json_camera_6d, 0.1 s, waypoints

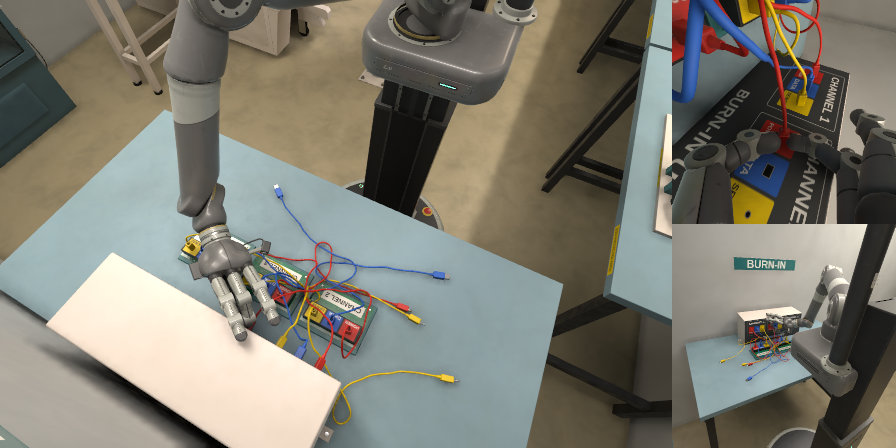R -170 198 703, 39 91 -16, 36 -31 -88, 6, tips 0 -16 157, 30 95 176, 0 13 160, -30 94 177. Base. Camera 839, 1 -49 -87
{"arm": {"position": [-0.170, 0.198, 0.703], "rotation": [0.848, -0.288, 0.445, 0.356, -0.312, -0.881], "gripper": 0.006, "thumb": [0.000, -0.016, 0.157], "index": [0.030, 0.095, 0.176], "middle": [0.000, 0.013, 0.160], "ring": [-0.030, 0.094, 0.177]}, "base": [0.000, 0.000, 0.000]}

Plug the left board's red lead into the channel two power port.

{"arm": {"position": [-0.169, 0.198, 0.703], "rotation": [0.847, -0.285, 0.448, 0.361, -0.309, -0.880], "gripper": 0.000, "thumb": [0.000, -0.017, 0.157], "index": [0.030, 0.096, 0.176], "middle": [0.000, 0.014, 0.160], "ring": [-0.030, 0.094, 0.177]}, "base": [0.000, 0.000, 0.000]}
